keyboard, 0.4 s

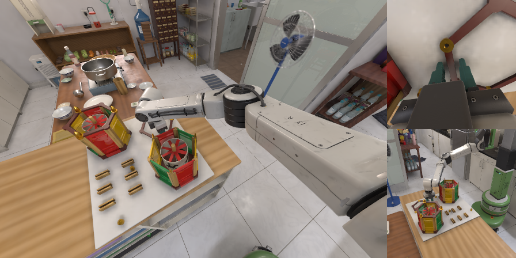R -166 550 410, 0 100 0, -51 0 86, 32. Base. Camera 1405, 0 78 62, 100 0 0

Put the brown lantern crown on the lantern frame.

> x32
